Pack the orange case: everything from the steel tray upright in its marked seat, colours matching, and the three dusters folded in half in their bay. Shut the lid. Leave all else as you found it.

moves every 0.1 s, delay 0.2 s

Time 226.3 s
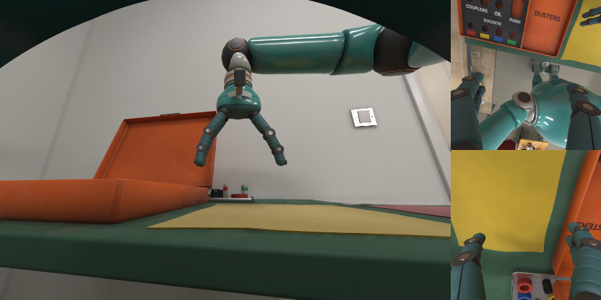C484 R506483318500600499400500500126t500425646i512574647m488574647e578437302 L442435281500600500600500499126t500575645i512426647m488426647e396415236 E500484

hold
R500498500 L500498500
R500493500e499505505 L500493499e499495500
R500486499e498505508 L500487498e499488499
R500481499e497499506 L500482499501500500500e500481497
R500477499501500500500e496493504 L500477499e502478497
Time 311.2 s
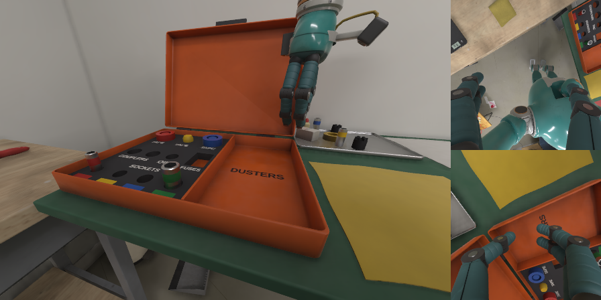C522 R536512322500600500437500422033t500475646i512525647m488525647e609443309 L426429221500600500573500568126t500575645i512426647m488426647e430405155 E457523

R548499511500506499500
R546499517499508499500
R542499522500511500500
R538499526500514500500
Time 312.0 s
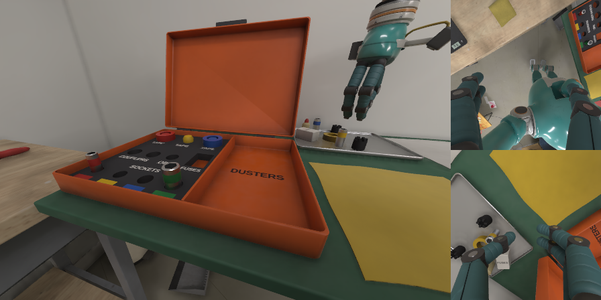C522 R573511337500600500417500444033t500475646i512525647m488525647e618428283 L426429221500600500573500568126t500575645i512426647m488426647e431405155 E457523

R517503529500513500500
R513506523500509499500
R509511518501505499500
R506514512
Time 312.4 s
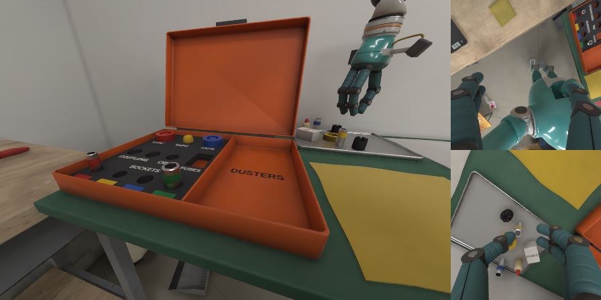C522 R583512352499600500407499463033t500475646i512525647m488525647e617430290 L426429221500600500573500568126t500575645i512426647m488426647e431405155 E457523

R503514507
R501511504
R500507502500500500500
R500503501
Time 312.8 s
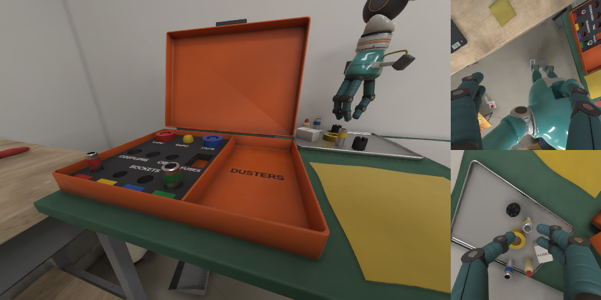C522 R586517358500600500406500467033t500475646i512525647m488525647e616433294 L426429221500600500573500568126t500575645i512426647m488426647e431405155 E457523

R500501500
hold
hold
R500502500
R500504500
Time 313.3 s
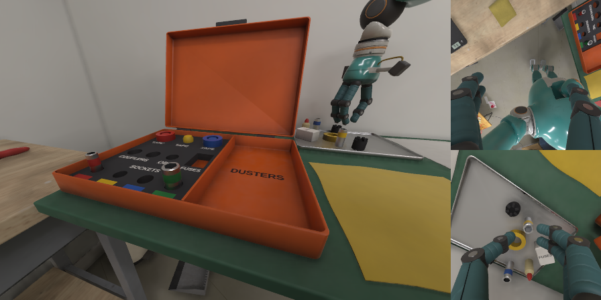C522 R585519358500600500406500467033t500475646i512525647m488525647e616434295 L426429221500600500573500568126t500575645i512426647m488426647e431405155 E457523

R500507499
R500509499
R499510500
R499511500
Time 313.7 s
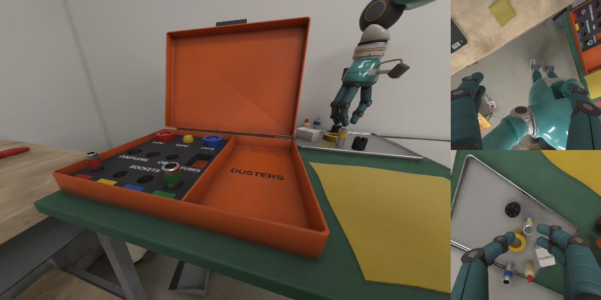C522 R586521358500600500406500467033t500475646i512525647m488525647e616434296 L426429221500600500573500568126t500575645i512426647m488426647e431405155 E457523

R499511499
R500510499
R500508500
R500505500
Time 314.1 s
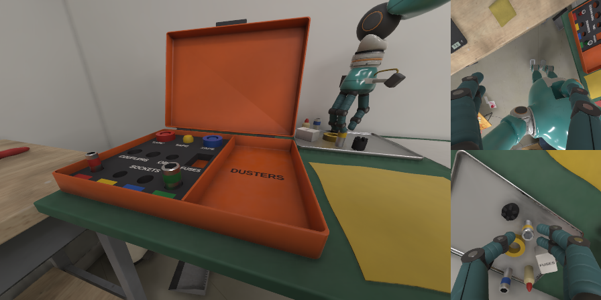C522 R585526358500600500406500467033t500475646i512525647m488525647e615435297 L426429221500600500573500568126t500575645i512426647m488426647e431405155 E457523

R500502500
hold
hold
R499500501t500506500i500495500m500495500
